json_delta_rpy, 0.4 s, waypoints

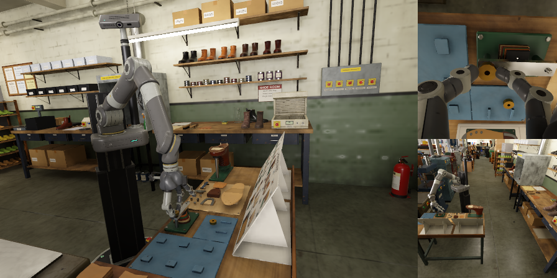R 624 133 892, 0 0 -100, -65 76 0, 24, tips 0 -25 176, 30 125 157, 0 22 179, -30 125 157. Base. Camera 1471 -145 1367, -86 46 -21, 49 87 -7

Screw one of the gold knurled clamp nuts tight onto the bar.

{"arm": {"position": {"x": 0.2, "y": 0.2, "z": 0.8}, "rotation": {"roll": 0.0, "pitch": 0.1, "yaw": -52.1}, "grip": 0.06, "thumb": {"thumb_x": 0.0, "thumb_y": 9.7, "thumb_z": -3.4}, "index": {"index_x": 0.0, "index_y": 0.3, "index_z": 0.4}, "middle": {"middle_x": 0.0, "middle_y": -13.9, "middle_z": -4.8}, "ring": {"ring_x": 0.0, "ring_y": -0.3, "ring_z": 0.2}}, "base": {"forward": 0.3, "left": 0.0, "turn_left": 0.0}}
